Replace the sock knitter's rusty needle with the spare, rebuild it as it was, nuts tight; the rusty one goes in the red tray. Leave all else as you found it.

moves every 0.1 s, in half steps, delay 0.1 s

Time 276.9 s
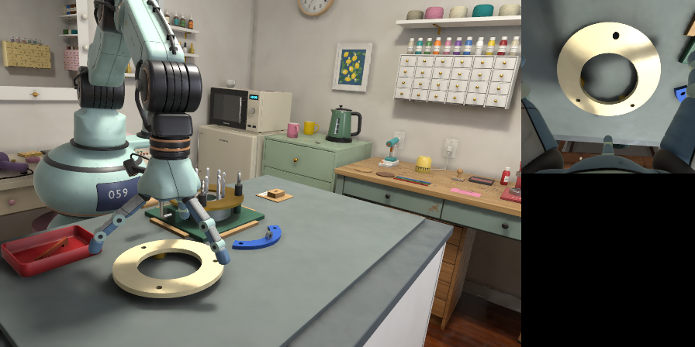C514 R467568386500600500588500548142t500391627i593554630m406554629e426469453

R500546500
R500534500
R499524502
R500510500
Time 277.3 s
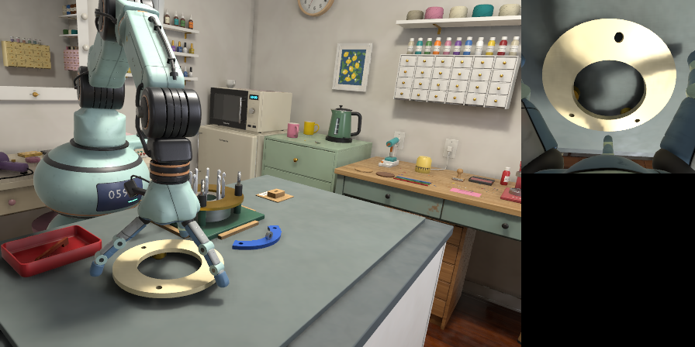C514 R467577386500600500588500548142t500391627i593554630m406554629e428474451

hold
R500500500
hold
Rt500506505i494497504m506497504
Rt500512510i489494508m512493508
R498500499t500512509i489494508m511494508
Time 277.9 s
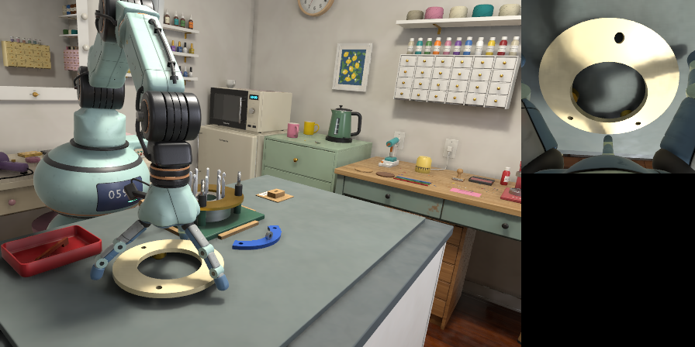C514 R467578386500600500588500548142t500393628i592553631m407554631e428474451

Rt500512509i490494507m510494508
Rt500511508i489493508m510494508
Rt500510507i501500500m500500499
Rt500502500i494497503m507496503
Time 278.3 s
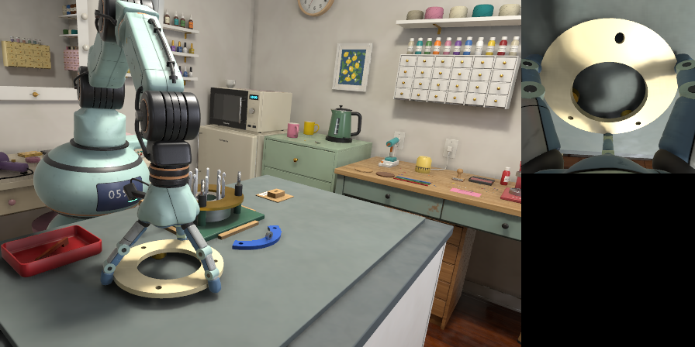C514 R467577386500600500588500548142t500407640i582547639m417548639e428474451

Rt500510503i481489508m520489509
Rt500519506i467481511m532481512
Rt500523508i466481511m535481512
Rm534482511
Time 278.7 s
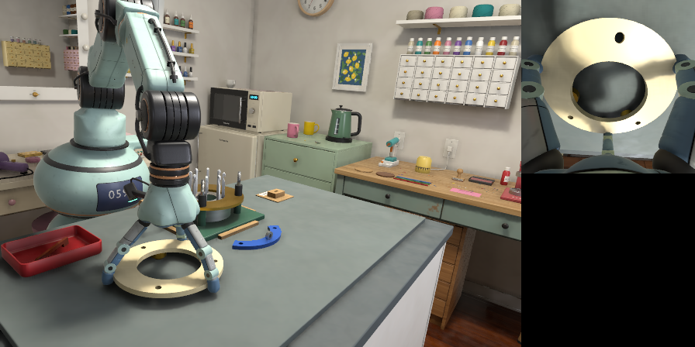C514 R467577386500600500588500548142t500408640i580546640m419546639e428474451

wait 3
R500498500
R500496500
R500496500
R500494500
Ri467481510m535483510
